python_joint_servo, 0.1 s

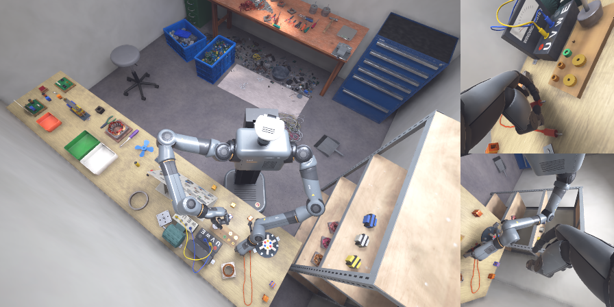R joints 67 116 -70 123 -15 53 40, 460 -200 439, 64 37 -67, -49 87 1, 6, tips 24 32 124, 25 68 125, 6 40 64, -13 38 60. L joints 62 30 -94 90 27 -36 41, 556 -77 42, 21 12 -97, -49 87 0, 1, tips 17 -33 107, 25 -57 109, 6 -45 63, -14 -42 57. Torso joints 730. Base. Camera 590 -193 1517, -43 2 -90, -1 100 2
right.servo_j([1.177, 2.027, -1.228, 2.143, -0.255, 0.920, 0.700])
right.gripper.move(0.006)
right.move_thumb(0.024, 0.032, 0.124)
right.move_index(0.025, 0.068, 0.125)
right.move_middle(0.006, 0.040, 0.064)
right.move_ring(-0.013, 0.038, 0.060)
left.servo_j([1.091, 0.528, -1.648, 1.563, 0.464, -0.632, 0.713])
left.gripper.move(0.001)
left.move_thumb(0.017, -0.033, 0.107)
left.move_index(0.025, -0.057, 0.109)
left.move_middle(0.006, -0.045, 0.063)
left.move_ring(-0.014, -0.042, 0.057)
torso.move(0.730)
base.move(0.000, 0.000, 0.000)

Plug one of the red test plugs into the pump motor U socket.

right.servo_j([1.186, 2.036, -1.224, 2.144, -0.239, 0.934, 0.702])
right.move_thumb(0.023, 0.031, 0.124)
left.servo_j([1.185, 0.613, -1.623, 1.682, 0.623, -0.628, 0.691])
left.gripper.move(0.000)
left.move_thumb(0.018, -0.036, 0.106)
left.move_index(0.025, -0.053, 0.107)
left.move_middle(0.006, -0.044, 0.065)
left.move_ring(-0.014, -0.042, 0.058)
torso.move(0.732)
